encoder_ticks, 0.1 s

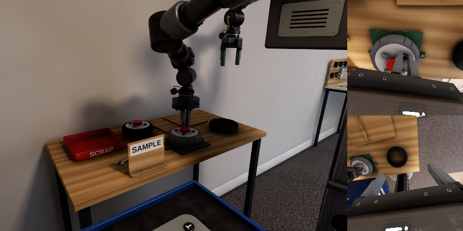R joints 114 43 -121 124 -69 6 -2, 440 -300 1170, 0 0 -100, -19 -98 0, 110. L joints 69 -2 -104 68 -69 -15 134, 485 10 920, 0 -1 -100, -43 -90 0, 12. Torso joints 946. Base. Camera -58 769 1255, 60 -74 -30, -78 -63 1
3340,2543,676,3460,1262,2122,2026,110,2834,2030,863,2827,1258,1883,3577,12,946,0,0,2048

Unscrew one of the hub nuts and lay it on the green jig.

3340,2542,676,3460,1262,2122,2026,110,2831,2031,866,2828,1257,1879,3592,8,946,0,0,2048
